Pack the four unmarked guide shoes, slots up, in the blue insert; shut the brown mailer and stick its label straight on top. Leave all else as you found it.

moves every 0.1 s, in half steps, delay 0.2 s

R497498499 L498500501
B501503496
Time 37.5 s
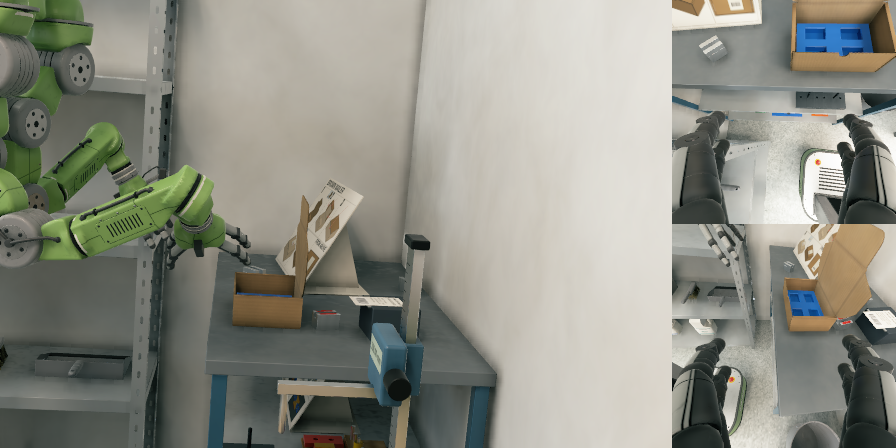C509 R445585670506557582599486503126t518426647i518574647m482574647r482426647e370576628 L402595773554584510512504401126t518574647i518426647m482426647r482574647e341573702

R498500501 B503509485
L498500501 B505518470
B508527455
B511535443
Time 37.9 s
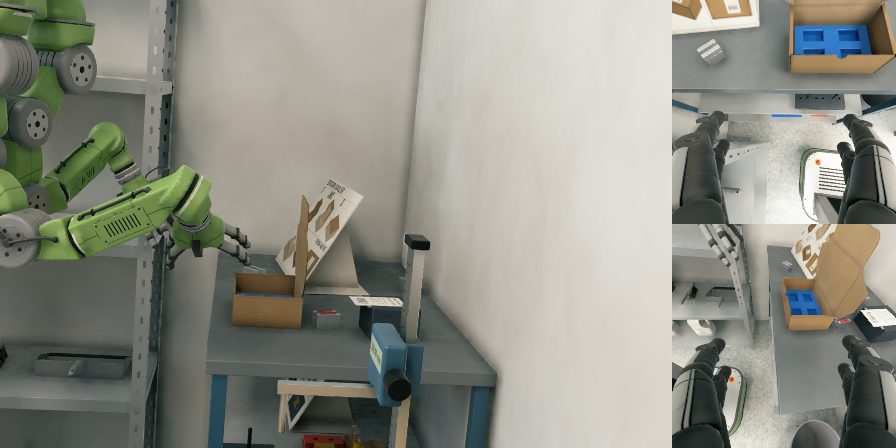C509 R446584669508557582599486500126t518426647i518574647m482574647r482426647e370576628 L406595773554583509510505401126t518574647i518426647m482426647r482574647e342573704

B513541434
B515545427
B516546424
B515545426
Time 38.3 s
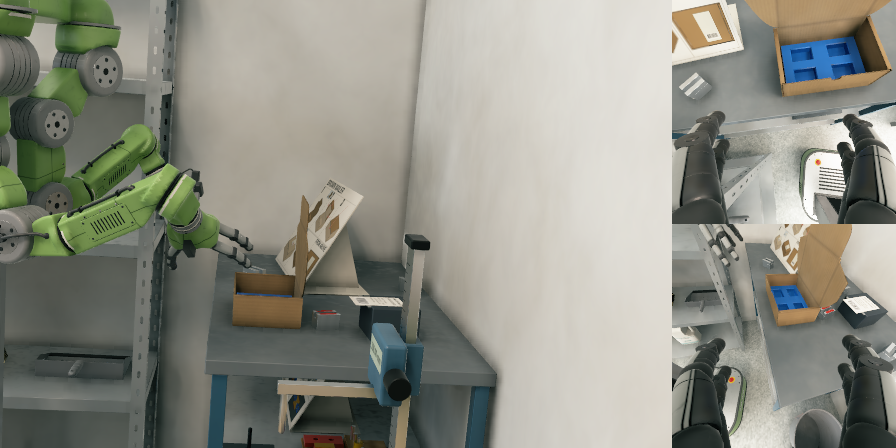C509 R447584666522557579598486483126t518426647i518574647m482574647r482426647e366576637 L425595775555583500493504400126t518574647i518426647m482426647r482574647e350573716

B514542431
B512537438
B510531448
B507523461
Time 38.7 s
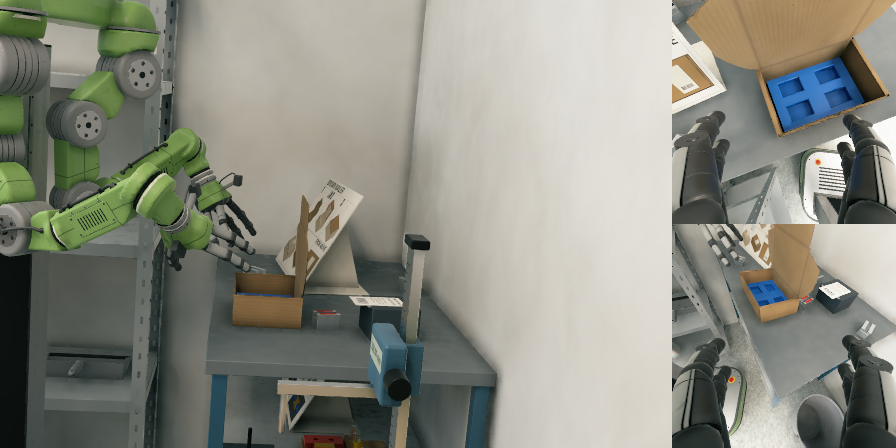C509 R449585661538557573592486463126t518426647i518574647m482574647r482426647e363576650 L451595773553584488472504404126t518574647i518426647m482426647r482574647e364573730

L495496496 B504514477
hold
hold
hold
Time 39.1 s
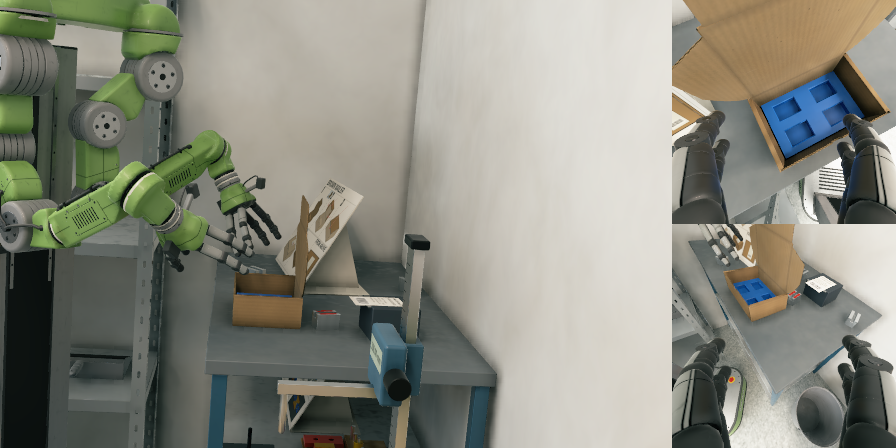C509 R449585659545557569588486454126t518426647i518574647m482574647r482426647e362576657 L462595769552584483462504407126t518574647i518426647m482426647r482574647e372573736

hold
hold
hold
L500506522508516502500t500496500i500504500m500504500r500496500
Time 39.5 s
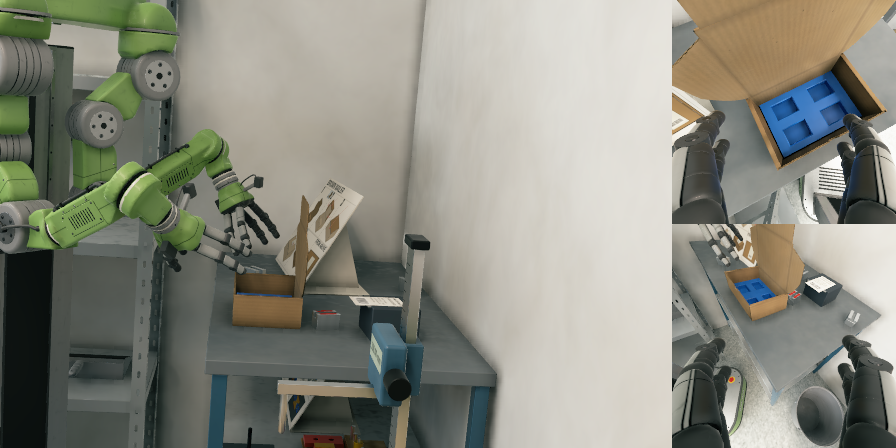C509 R448584658545557569588486454126t518426647i518574647m482574647r482426647e362576657 L461595768552584483463504407126t518574647i518426647m482426647r482574647e373573737

L497510540518534505500t500490500i500510500m500510500r500490500
L497514557523548506500t500488500i500512500m500512500r500488500
L497518564527556509500t500490500i500511500m500511500r500489500
L495520570532558508500t500493500i500511500m500511500r500489500
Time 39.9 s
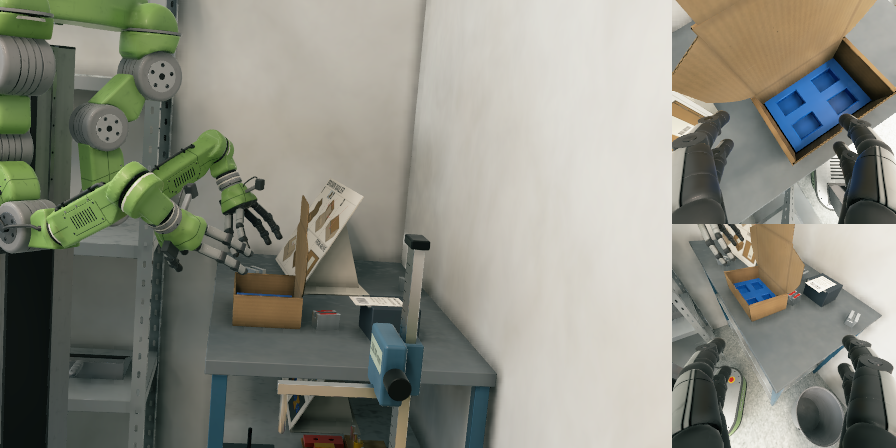C509 R449585658545557569588486454126t518426647i518574647m482574647r482426647e362576657 L461597776546587481444512418113t518565647i518435647m482435647r482565647e380575740

L497520572533560510500t500495500i500511500m500511500r500489500
L497518572533560510500t500495500i500511500m500511500r500489500
L495518570533560510500t500494500i500511500m500511500r500489500
Re500502500 L494520568533560510500t500493500i500511500m500511500r500489500e532496534
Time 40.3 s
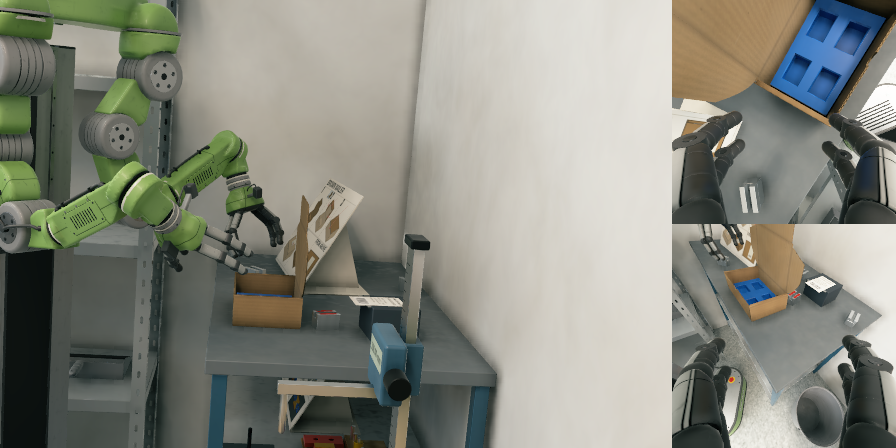C509 R449585658545557569588486454126t518426647i518574647m482574647r482426647e362576657 L460602790533593484414523454092t518556647i518448647m482448647r482552647e391576750

L494520568533560510500t500492500i500504500m500504500r500496500e527492530
L496518567532560508500t500491500i500504500m500504500r500496500e525500527
L494518568533560507500t500491500e523510523
Re500496500 L494518568533560507500t500497500i500512499m500512499r500488499e520518523
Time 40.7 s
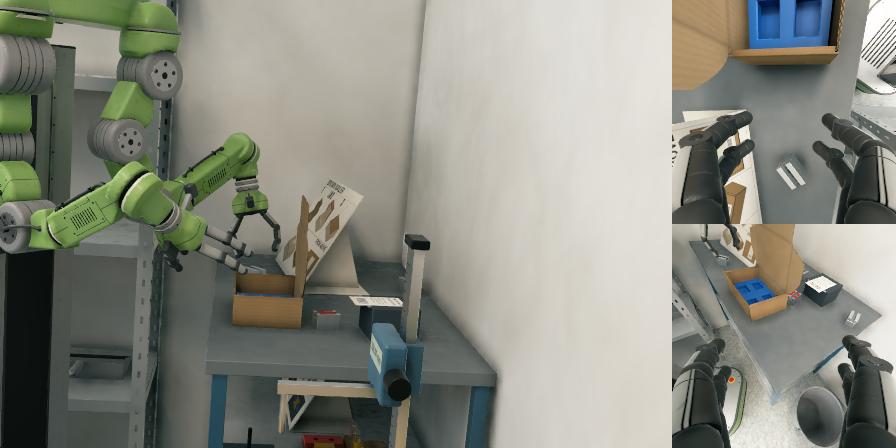C509 R449585658545557569588486454126t518426647i518574647m482574647r482426647e362576657 L459606805522597494402522501074t518547647i518457647m482457647r482543647e398576757

L494520568534560509500t500502500i500501500m500501500r500499500
L496520567533558510500t500498500i500499500m500499500r500501500
L494518564532556508500
L494514549525546505500
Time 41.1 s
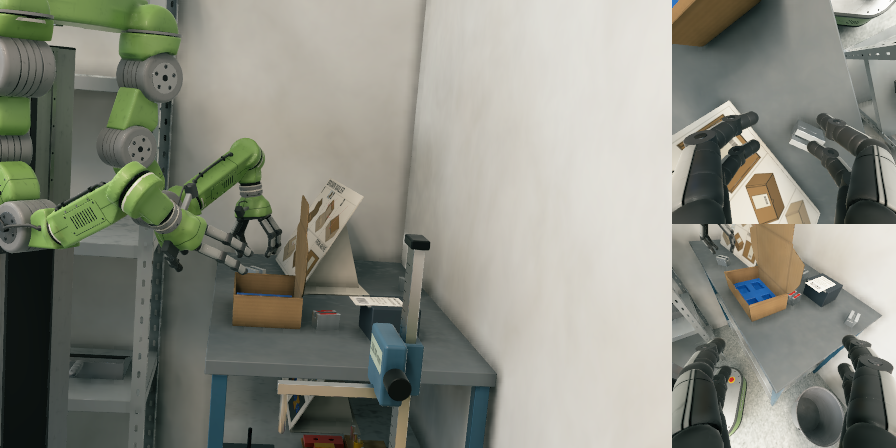C509 R449585658545557569588486454126t518426647i518574647m482574647r482426647e362575657 L458611820516598508412510547067t518544647i518461647m482461647r482539647e402580762

L494510535519532504500
L497504517513516501500
L498500504
hold
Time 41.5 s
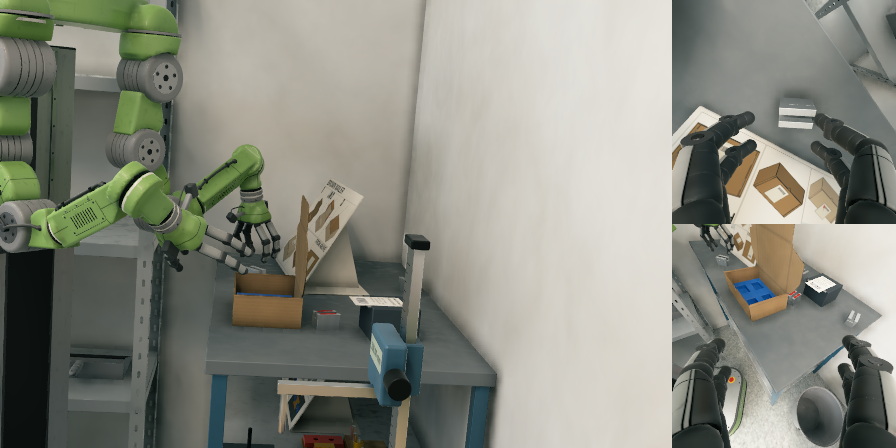C509 R449585658545557569588486454126t518426647i518574647m482574647r482426647e362575657 L458613829516597517427500568065t518541647i518459647m482459647r482541647e403582763

L497498499
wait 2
L497498499
L496498498
hold
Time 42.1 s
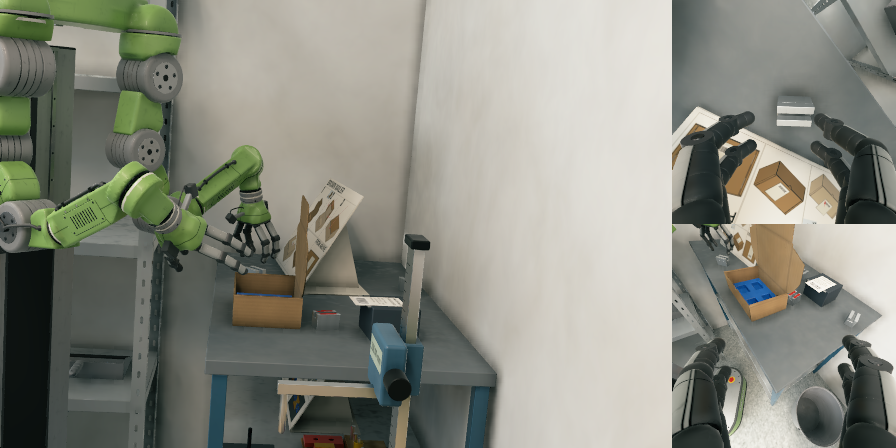C509 R449585658545557569588486454126t518426647i518574647m482574647r482426647e362575657 L458613828516597518427500568065t518541647i518459647m482459647r482541647e402582763

hold
hold
Lt500516499i500512500m500512500r500514499
Lt500516500r500514500
Li500511500m500511500r500513499
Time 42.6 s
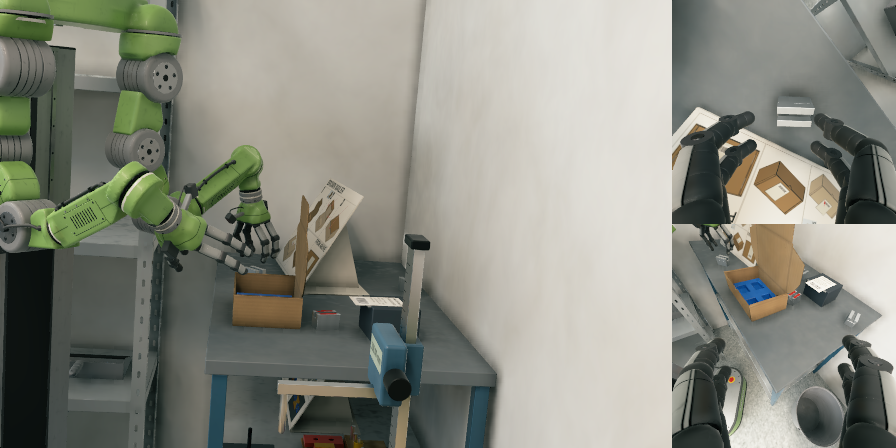C509 R449585658545557569588486454126t518426647i518574647m482574647r482426647e362575657 L458613828516597518427500568067t518544647i518461647m482461647r482543647e402582763

Lt500505500i500511500m500511500r500507500
Li500510500m500510500r500504500
Li500509500m500509500
hold
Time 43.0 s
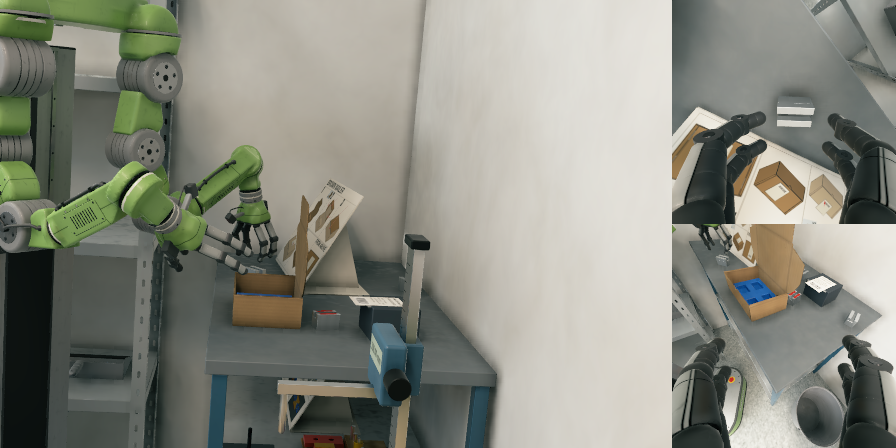C509 R449585658545557569588486454126t518426647i518574647m482574647r482426647e362575657 L458613828516597518427500568065t518557647i518475647m482475647r482557646e402582763

hold
hold
L502512503495502503500
L506530506492502505500
L506542506492502505500
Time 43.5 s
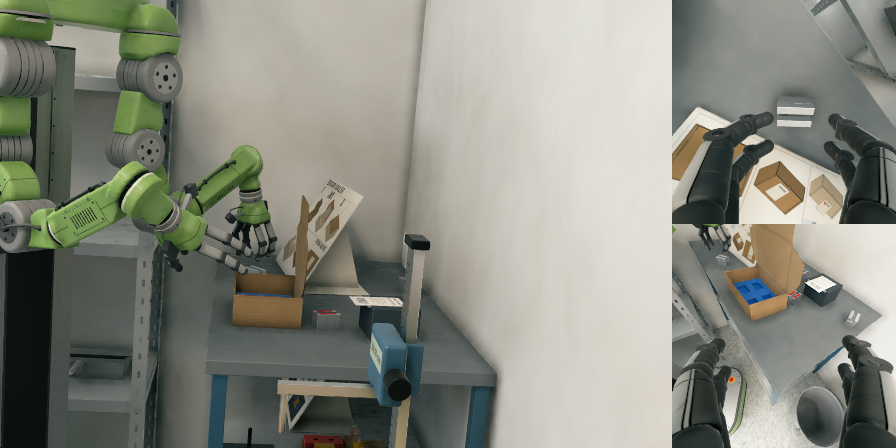C509 R449585658545557569588486454126t518426647i518574647m482574647r482426647e362575657 L458613828516597518427500568060t518557647i518481647m482481647r482557647e403582763

L505546504494500506500
L501540502
L500528500500500500500
L497514499
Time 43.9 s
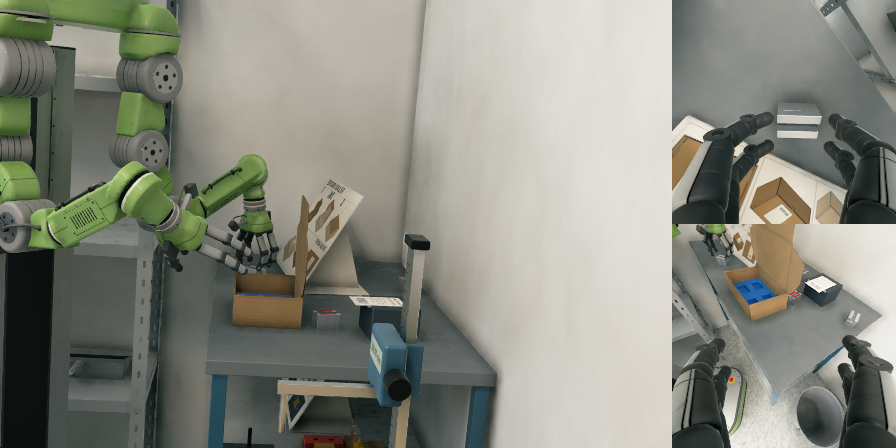C509 R449585658545557569588486454126t518426647i518574647m482574647r482426647e362575657 L459622829511599512427500569060t518557647i518481647m482481647r482557647e404582765

hold
hold
hold
Lt500492500i500506500m500506500r500492500
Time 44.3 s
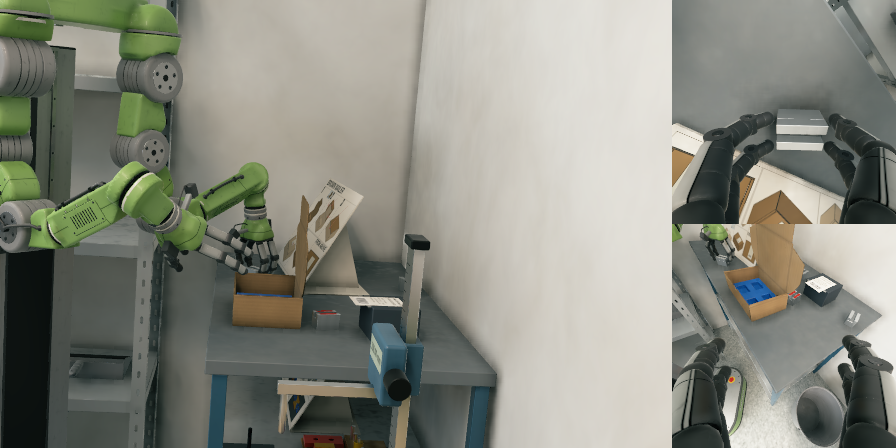C509 R449585658545557569588486454126t518426647i518574647m482574647r482426647e362575657 L459625829512599512428500569060t518557647i518481647m482481647r482557647e404583765

hold
hold
Lt500496499i500504499m500504499r500496500
Lt500494499i500506498m500506498r500494500
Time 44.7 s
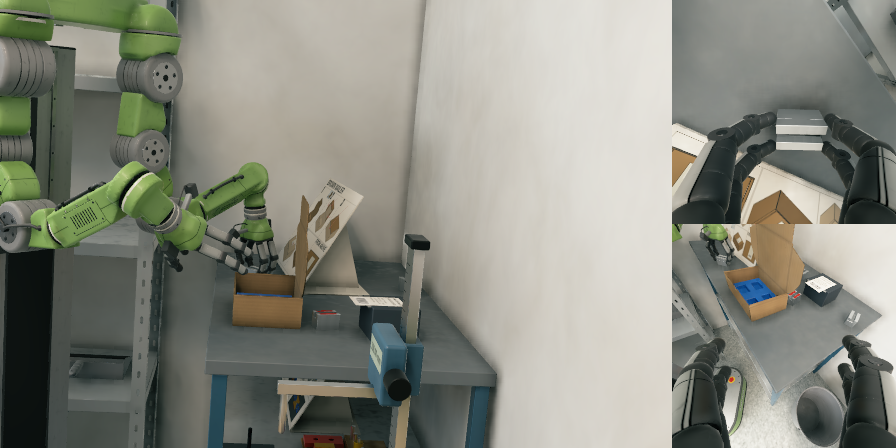C509 R449585658545557569588486454126t518426647i518574647m482574647r482426647e362575657 L459625829512599512428500569051t518552647i518484647m482484647r482552646e404583765

Lt500492499i500508498m500508498r500492500
Lt500491500i500511497m500510497r500490500
Lt500490500i500513496m500512496r500489500
Lt500490502m500513496r500488501
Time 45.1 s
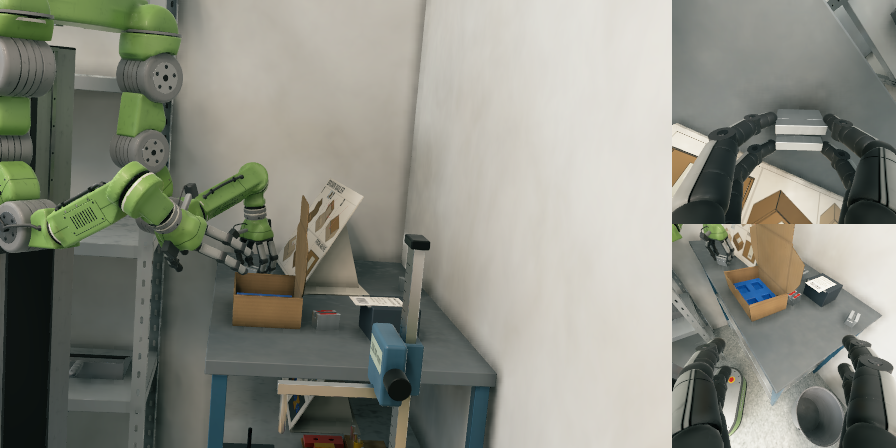C509 R449585658545557569588486454126t518426647i518574647m482574647r482426647e362575657 L459625829512599512428500569049t518550646i518485648m482485647r482551646e404583765

Lt500490503i500515494m500514495r500487501
hold
hold
L497478499
L499456498
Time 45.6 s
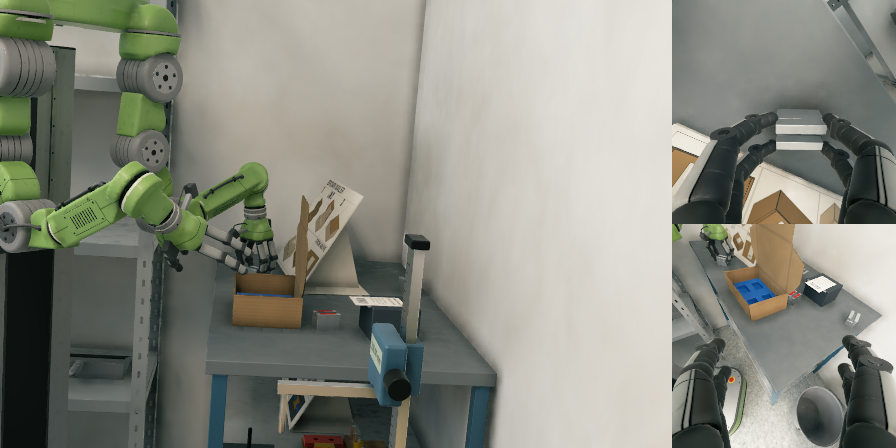C509 R449585658545557569588486454126t518426647i518574647m482574647r482426647e362575657 L459625829512599512427500569049t519550648i518485647m482486647r482551647e404583765

L499428496
L499412484500504500500
L507408460500512500500
L513418432500520500500
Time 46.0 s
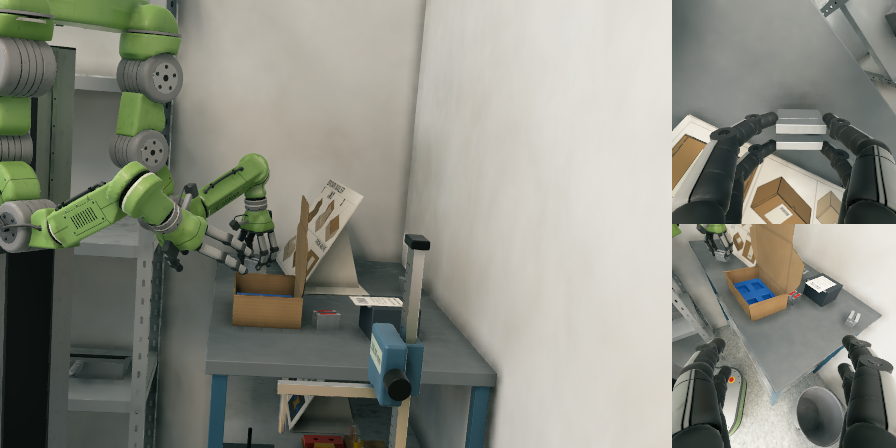C509 R449585658545557569588486454126t518426647i518574647m482574647r482426647e362575657 L459615828512599512428500569049t519550648i518485647m482486647r482551647e405580766

Re500502500 L520438406500528500500e484466468
L524458386497532499500
L525472378497534499500
L525480378498534501500
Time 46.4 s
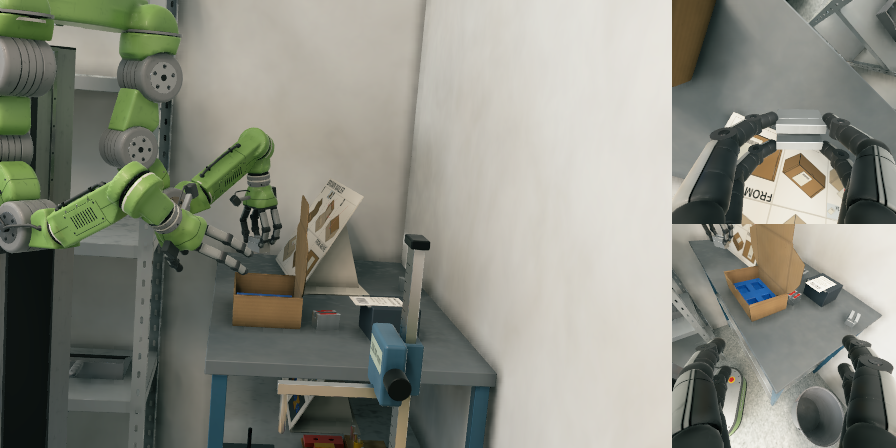C509 R449584658545557569588486454126t518426647i518574647m482574647r482426647e362576657 L463600813514598511439499579049t519550648i518485647m482486647r482551647e403574760

L525488378498536501500
L525500378497536499500
L525512381497534499500
L524522384497532499500
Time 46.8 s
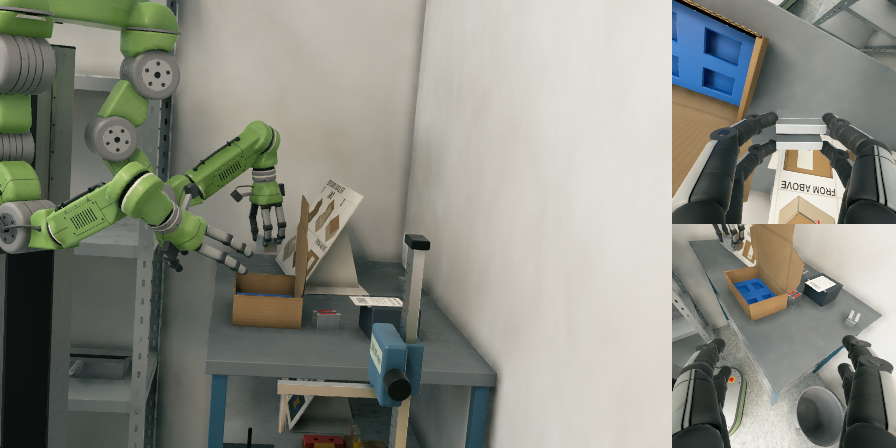C509 R449585658545557569588486454126t518426647i518574647m482574647r482426647e362576657 L469597788515598508461499592049t519550648i518485647m482486647r482551647e397573755

L522528395497530499500
L517528410497526499500
L514524434497520499500
L508516457499514498500
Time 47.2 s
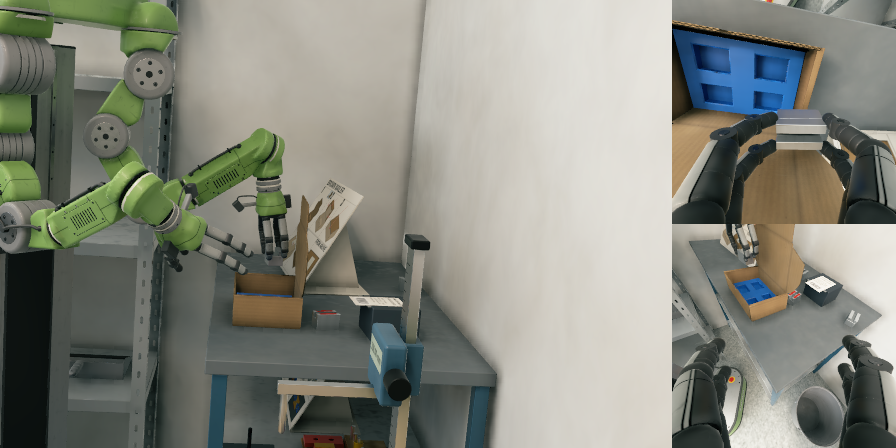C509 R449585658545557569588486454126t518426647i518574647m482574647r482426647e362576657 L474602765517599504481499598049t519550648i518485647m482486647r482551647e395575754

L502508477
hold
L497498499
hold
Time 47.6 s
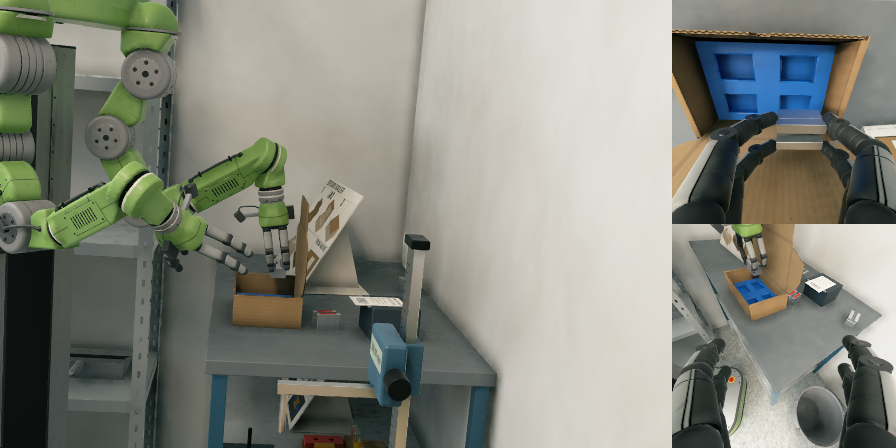C509 R449585658545557569588486454126t518426647i518574647m482574647r482426647e362576657 L476605757517598502489499599049t519550648i518485647m482486647r482551647e395576754

L498502501
L503518505499500503500
L508538509
L510552508499500503500
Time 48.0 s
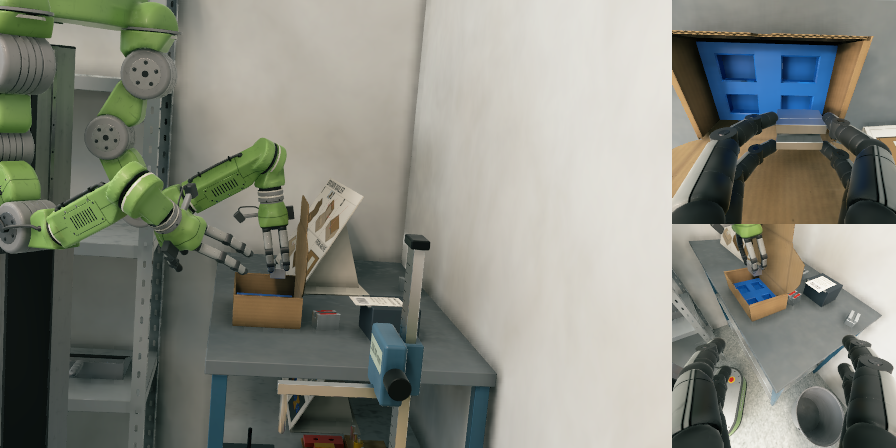C509 R449585658545557569588486454126t518426647i518574647m482574647r482426647e362576657 L476605757517598502490500599049t519550648i518485647m482486647r482551647e395576754

L506558506
L502550503
L498538501
L496530501
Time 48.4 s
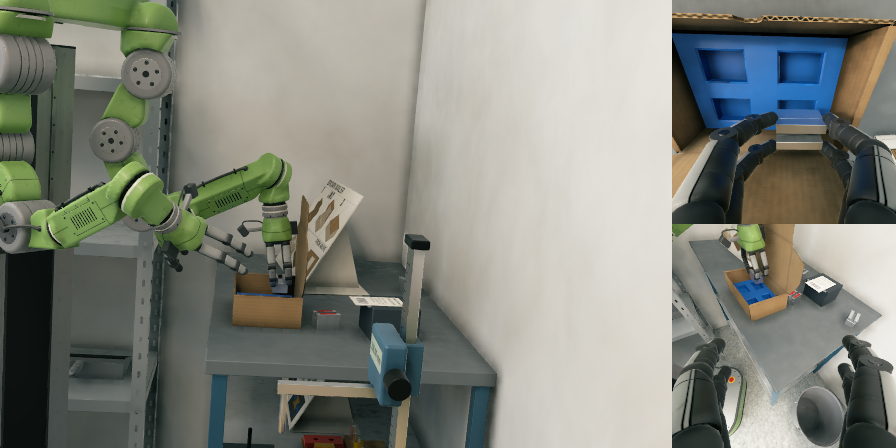C509 R449585658545557569588486454126t518426647i518574647m482574647r482426647e362576657 L478615758515599501489500599049t519550648i518485647m482486647r482551647e395579754

L496524501
L497514499
hold
Lt500498497i500502499m500502499r500498499
